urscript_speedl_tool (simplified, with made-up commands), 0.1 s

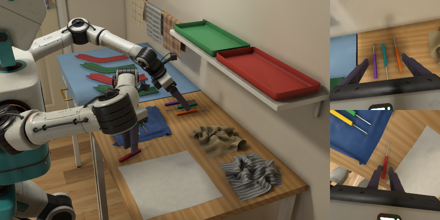R -113 736 1027, 0 100 1, 71 0 -71, 27. L 69 736 1359, 52 83 21, 38 0 -93, 117. Base. Camera 1554, 0 50 87, 100 0 0

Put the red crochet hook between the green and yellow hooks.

right: speedl(in_tool([0.000, 0.000, 0.000, 0.00, 0.00, 0.00]), a=5)
right: rq_move(201)
left: speedl(in_tool([0.003, 0.001, 0.004, 0.04, 0.05, -0.01]), a=5)
left: rq_move(20)
set_base([0.000, 0.000, 0.00])
